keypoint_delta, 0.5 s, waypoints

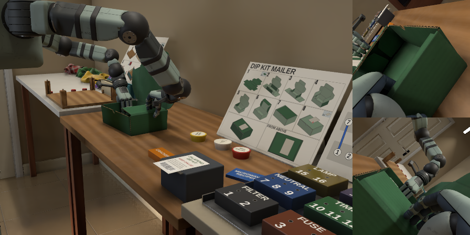R -90 313 1324, -27 88 40, -50 -48 72, 33, tips 12 16 105, 18 60 105, 3 62 105, -10 63 102. L -229 372 1518, 1 100 -3, -48 3 87, 5, tips 12 -28 104, 18 -46 105, 3 -46 105, -11 -44 101. Base. Camera 1198, 0 25 97, 100 0 0

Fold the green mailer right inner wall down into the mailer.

R465521549563508410551551427t500500500i500502501m500502501r500500500 L500500500504499495499500504t499486495i499508497m501502498r500502499 B500500500
